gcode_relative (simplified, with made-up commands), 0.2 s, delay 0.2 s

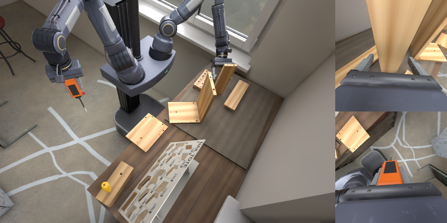R 98 -499 356, 0 0 -100, -51 -86 0, 42. L 508 193 155, 56 -66 -50, -76 -65 0, 99. Base. Camera 653 -681 970, -26 47 -84, 79 60 9

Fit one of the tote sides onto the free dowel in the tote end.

T1 G91 G1 X0.0 Y0.0 Z0.0 A0.0 B0.0 C0.0 S32.1
T2 G91 G1 X-11.2 Y6.6 Z3.6 A0.7 B3.0 C2.6 S59.3
